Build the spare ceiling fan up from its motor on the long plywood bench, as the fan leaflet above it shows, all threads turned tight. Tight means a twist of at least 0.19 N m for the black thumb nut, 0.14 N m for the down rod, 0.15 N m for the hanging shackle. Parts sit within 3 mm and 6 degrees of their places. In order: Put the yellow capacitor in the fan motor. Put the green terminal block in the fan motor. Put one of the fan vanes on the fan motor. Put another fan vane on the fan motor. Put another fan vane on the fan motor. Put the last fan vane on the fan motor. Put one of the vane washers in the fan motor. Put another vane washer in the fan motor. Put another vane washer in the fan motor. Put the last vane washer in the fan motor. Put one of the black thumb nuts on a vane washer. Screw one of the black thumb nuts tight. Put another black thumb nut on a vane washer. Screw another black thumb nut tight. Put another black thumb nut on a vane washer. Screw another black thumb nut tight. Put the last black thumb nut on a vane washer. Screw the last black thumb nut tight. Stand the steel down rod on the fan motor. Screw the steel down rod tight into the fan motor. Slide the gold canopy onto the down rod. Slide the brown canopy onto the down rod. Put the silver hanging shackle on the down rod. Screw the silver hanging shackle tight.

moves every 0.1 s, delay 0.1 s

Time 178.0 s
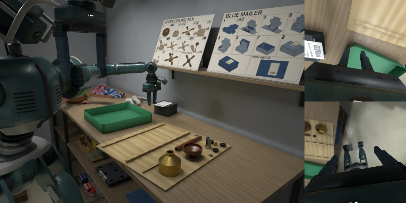C515 R462516376501600501460501408110e394474346 L502591555500600500424500435032e430540563

L533500445500532500500
L533499445500532500500
L533500445500532500500
L533500445500532500500
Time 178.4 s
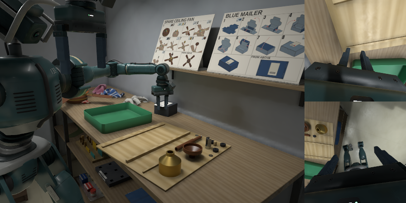C515 R462517376501600501460501408110e394475346 L516591532500600500403500478032e449538556

L533500445499532500500
Re500500499 L533500445499532500500e543493468
L533500445500532499500
L533499445500531499500
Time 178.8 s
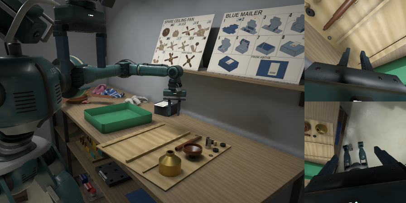C515 R462517376501600501460501408110e395475346 L531591508499600500403499525032e468535543

L532501446500531500500
L532502447500531500500
L530506450500530499500
L525515458500525499500
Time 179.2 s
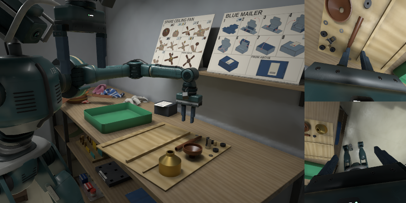C515 R462517376501600501460501408110e395475346 L543591488499600500421499561032e480535528

L520525468500519499500
L513535479500512499500e511511473
L508540488500507499500
L504538495
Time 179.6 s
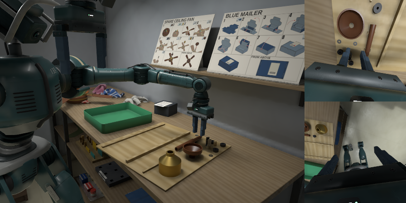C515 R462517376500600501460501408110e395475346 L552604473500600501443499582032e488540509

L501533499499501500500
L500520501
hold
hold
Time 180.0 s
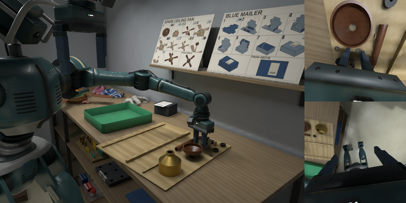C515 R462517376500600501460501408110e395475346 L553615472500600500445500583032e488545508

hold
hold
L498505504
L497509508
